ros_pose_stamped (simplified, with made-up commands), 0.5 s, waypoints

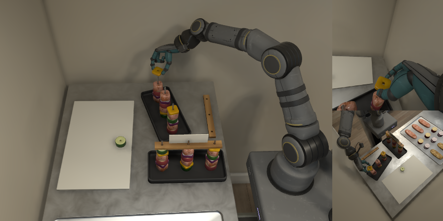R 480 -375 166, 31 39 -87, 79 -61 0, 20, tips 13 16 104, 13 60 105, 6 38 54. Base. Camera 492 614 1055, -3 -66 -75, -100 3 1
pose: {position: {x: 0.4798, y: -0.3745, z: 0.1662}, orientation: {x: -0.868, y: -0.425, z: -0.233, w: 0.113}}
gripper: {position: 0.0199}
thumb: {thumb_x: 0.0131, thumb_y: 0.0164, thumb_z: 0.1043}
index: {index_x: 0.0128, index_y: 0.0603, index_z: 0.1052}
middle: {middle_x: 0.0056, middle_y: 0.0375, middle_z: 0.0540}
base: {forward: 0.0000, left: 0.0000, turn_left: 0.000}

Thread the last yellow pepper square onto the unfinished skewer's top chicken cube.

pose: {position: {x: 0.4804, y: -0.3748, z: 0.1609}, orientation: {x: -0.868, y: -0.424, z: -0.233, w: 0.113}}
gripper: {position: 0.0049}
thumb: {thumb_x: 0.0131, thumb_y: 0.0222, thumb_z: 0.1034}
index: {index_x: 0.0134, index_y: 0.0547, index_z: 0.1042}
middle: {middle_x: 0.0056, middle_y: 0.0375, middle_z: 0.0541}
base: {forward: 0.0000, left: 0.0002, turn_left: 0.000}
